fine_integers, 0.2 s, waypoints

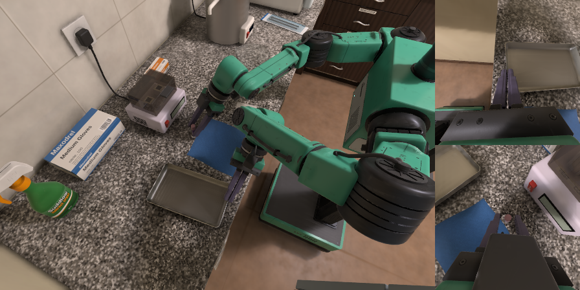R 570 225 892, 36 43 -83, 76 -64 0, 33. L 371 387 887, 10 66 -75, 98 8 20, 2. Camera 323 575 1485, 22 -47 -86, -91 -42 0
57007,22537,89161,-25305,-11774,-7701,3296,37129,38652,88743,-17061,-20010,-8507,237

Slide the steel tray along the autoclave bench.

57000,22555,89144,-25306,-11774,-7697,4213,35285,36131,88749,-16923,-20161,-8263,0
